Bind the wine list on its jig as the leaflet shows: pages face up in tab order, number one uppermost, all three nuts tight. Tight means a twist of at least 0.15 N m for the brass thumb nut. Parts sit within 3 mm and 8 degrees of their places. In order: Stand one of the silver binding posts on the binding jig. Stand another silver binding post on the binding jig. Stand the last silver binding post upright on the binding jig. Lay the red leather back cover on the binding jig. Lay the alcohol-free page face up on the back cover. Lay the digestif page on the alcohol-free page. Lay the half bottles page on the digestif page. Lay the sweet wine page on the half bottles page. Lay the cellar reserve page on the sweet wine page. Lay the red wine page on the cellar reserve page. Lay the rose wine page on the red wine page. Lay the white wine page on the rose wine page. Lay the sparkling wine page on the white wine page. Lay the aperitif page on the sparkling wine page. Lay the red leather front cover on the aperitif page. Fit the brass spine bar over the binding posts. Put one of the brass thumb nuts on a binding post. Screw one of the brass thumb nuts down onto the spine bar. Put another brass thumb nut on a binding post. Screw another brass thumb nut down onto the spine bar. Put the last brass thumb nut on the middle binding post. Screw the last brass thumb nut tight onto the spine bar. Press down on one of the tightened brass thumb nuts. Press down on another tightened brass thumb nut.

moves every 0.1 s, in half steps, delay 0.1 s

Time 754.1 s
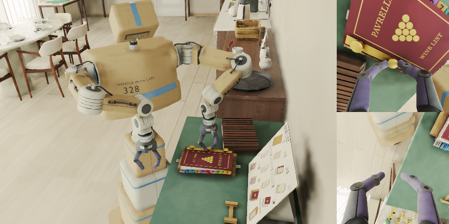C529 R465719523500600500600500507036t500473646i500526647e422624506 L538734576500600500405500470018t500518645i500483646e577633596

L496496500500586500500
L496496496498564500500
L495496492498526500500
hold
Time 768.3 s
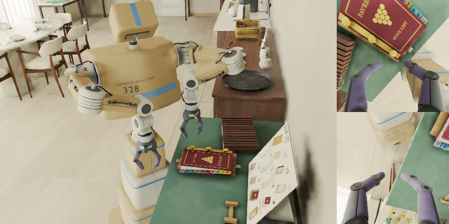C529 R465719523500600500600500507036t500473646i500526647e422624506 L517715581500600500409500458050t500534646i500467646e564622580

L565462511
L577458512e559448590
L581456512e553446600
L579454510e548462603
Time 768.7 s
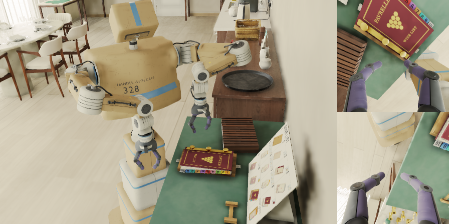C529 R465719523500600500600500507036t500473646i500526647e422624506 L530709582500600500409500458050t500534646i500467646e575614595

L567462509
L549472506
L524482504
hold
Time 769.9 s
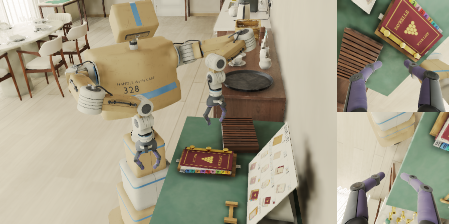C529 R466719523500600500600500507036t500473646i500526647e422624506 L546700584500600500409500458050t500534646i500467646e583609615

hold
hold
hold
hold
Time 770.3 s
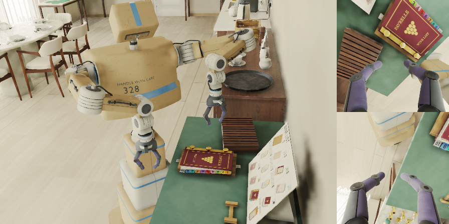C529 R465719523500600500600500507036t500473646i500526647e422624506 L546700584500600500409500458050t500534646i500467646e583609615

done
